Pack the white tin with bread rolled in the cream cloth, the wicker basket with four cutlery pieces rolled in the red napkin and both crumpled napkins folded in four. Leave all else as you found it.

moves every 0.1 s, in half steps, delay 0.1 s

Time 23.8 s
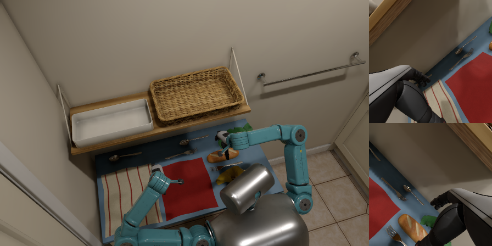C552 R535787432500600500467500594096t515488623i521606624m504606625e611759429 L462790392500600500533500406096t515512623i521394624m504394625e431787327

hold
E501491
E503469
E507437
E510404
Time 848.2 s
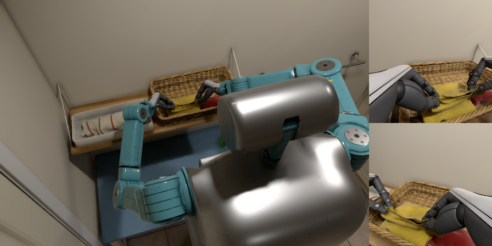C552 R506723451440579484473499596000t512544624i521549625m503554627e610664420 L478723443569570519526500404000t515460625i522448626m503455624e446716342

R502508492 L502508494498500499500
R502508494 L502510494
R501508496 L501510496
R501508498 L501508498
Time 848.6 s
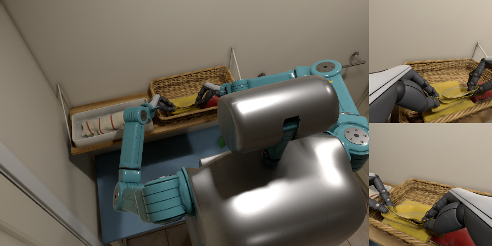C552 R507724449440579484473499596000t512544624i521549625m503554627e610665420 L479724442569569519526499404000t515460625i522448626m503455624e447717341

R501508498 L501506498
R501506498 L501506498
R500506500 L501506498
L500506500
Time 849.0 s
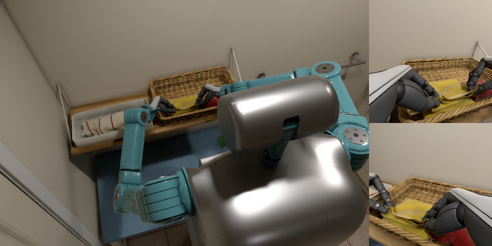C552 R507726449440579484473499596000t512544624i521549625m503554627e610666420 L479726441569570519526500404000t515460625i522448626m503455624e447717340

R500504500
hold
hold
hold
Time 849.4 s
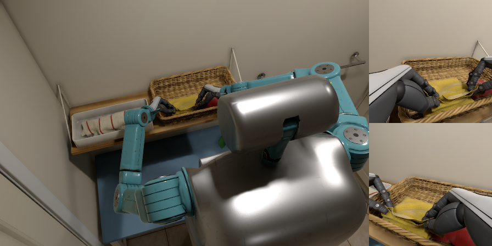C552 R507726449440579484473499596000t512544624i521549625m503554627e610667420 L479726441569570519526500404000t515460625i522448626m503455624e447717340

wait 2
L498500499502500501500
R501498498502500501500 L497500497504500501500
R499500498506500502500 L495500495508500502500
R497502495510500503500e501512498 L495502495510500503500
R495500495510502503500 L493502494510500503500
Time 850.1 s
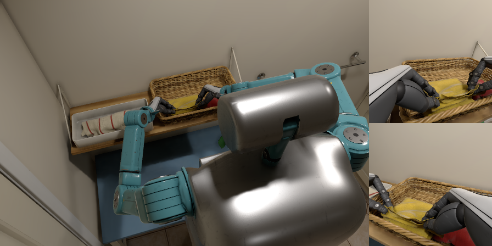C552 R506726449440579486473497596000t512544624i521549625m503554627e610668419 L478726441569569521526504404000t515460625i522448626m503455624e447718338

R495500495510502503500 L493500494512500503500
R495500496510500503500 L493500496512500503500
R499502498510500503500 L495502496510498503500
R499500498508500502500 L495502496508498502500
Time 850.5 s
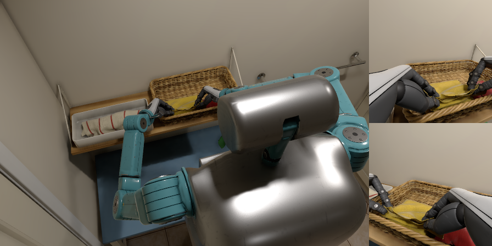C552 R505726448438578492474489596000t512544624i521549625m503554627e611672419 L477726440567569527526512404000t515460625i522448626m503455624e447719334

hold
hold
hold
Rt507535480i497477487m502484491 Lt505461479i495528485m502509495
Rt506524489i498486493m502489494 Lt503472487i497519491m501503497
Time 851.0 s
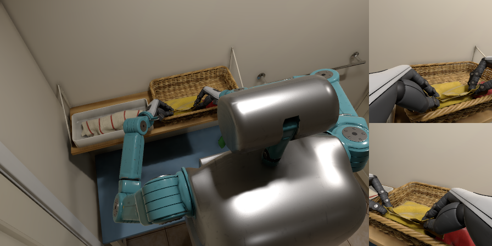C552 R505726448438578494474486596000t512544624i521549625m503554627e611673419 L476727440567569529527514405000t515460625i522448626m503455624e447720333

Rt504505497i500501499m502497497 Lt501491496i498503498m500494500
Rt503494500i500507500m502501498 Lt500502499i499493500m500490501
Rt503492501i499507500m500501498 Lt500504500i499496499m501491502
Rt503493501i499505500 Lm501493502
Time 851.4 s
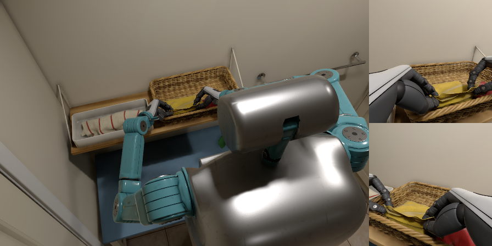C552 R505727448438578494474486596001t514540624i521555625m504555625e611673419 L476727440567569529527514405001t515461624i521444626m504445625e447720333

Rt501495501i499504500m500503500 Lt500504501i500498500
Rt500498500i500502500
Rt500498500i500502500m500503500 Lt500503500i500497500m500498500
Li500498500
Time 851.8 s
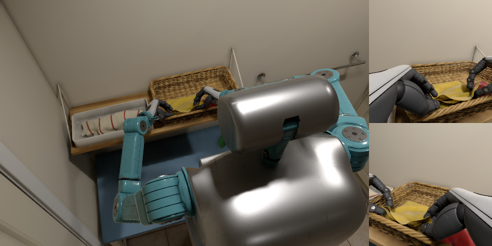C552 R505726448438578494474486596008t515535624i521559625m504558625e611673419 L476727440567569529527514405007t515464625i521442626m504441626e447720333

R501500498 Lt501503500
hold
Rt500498500i500502500m500501500 Lt500505500i500499500m500499500
Lt500505500
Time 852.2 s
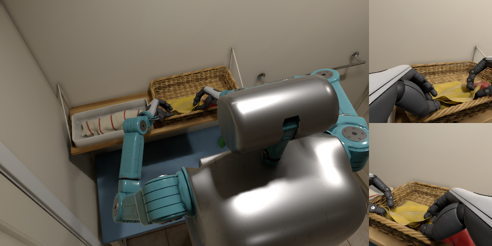C552 R505726448438578494474486596011t515534624i521560625m504560625e611673418 L476727440567569529527514405010t516465624i521440625m504440626e447720333

L501500498t500505500i500499500
Lt499505501
Rt500499500i500501500m500502500 L501500498t499505501i500498500m500498500
hold
L501500498t499504500i500499500
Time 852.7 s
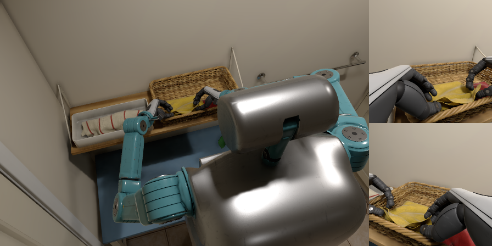C552 R505726448438578494474486596015t515532624i521562625m504562625e611673418 L476726440567569529527514405016t515469624i521438625m504438626e447720333

hold
R502498499 L499498498
R506496500 L495498496
R510496501 L493498494t499502501
R512494501 L490496493t499501501
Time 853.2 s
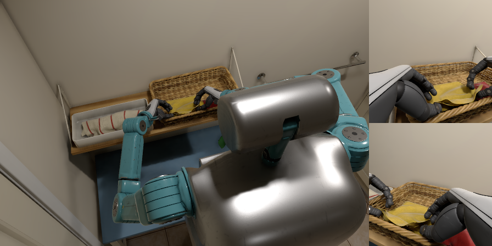C552 R507726448438578494474486596016t515532624i521562625m504562625e612672418 L476726439567569529527514405018t515471624i521438625m504438626e446719333

R515492504 L485494494
R519492505 L483492495t499500500
R519492505 L483492495t500498500
R519488507 L483488495t500497500
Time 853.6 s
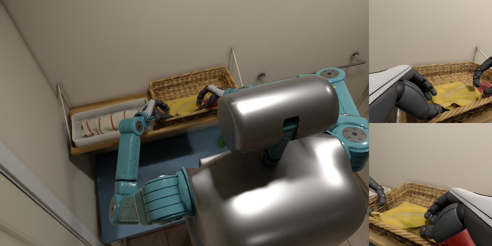C552 R510724449438578494474486596016t515532624i521562625m504562625e616671418 L472725438567569529527514405018t515471625i521438625m504438626e444719332

R519484507 L483486495
R519480505 L483478495
R521476508 L481474495
R519472507 L481470495
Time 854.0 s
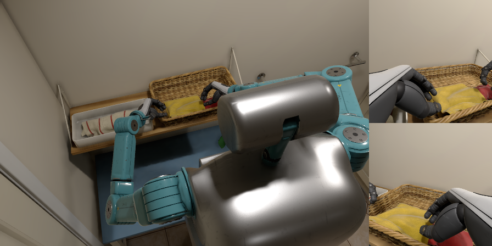C552 R514720450438578494474486596016t515532624i521562625m504562625e620667417 L468721437566569529527514405016t515469625i521438625m504438626e441717331

R517472507e515470500 L483470495
R515474504 L487472496
R513476504 L490474497
R510478503 L492476498
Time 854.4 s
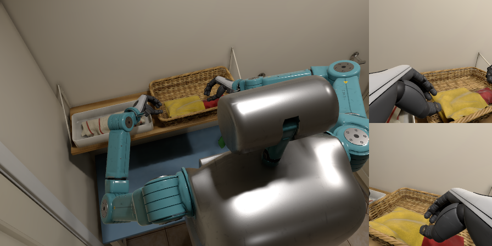C552 R518715451438578494474486596016t515532624i521562625m504562625e623662417 L465715436566569529527514405016t515468625i521438625m504438626e438715332

R507478504 L492480498
R507480504 L492480498
R505482504 L494480498
R506484502 L496482499
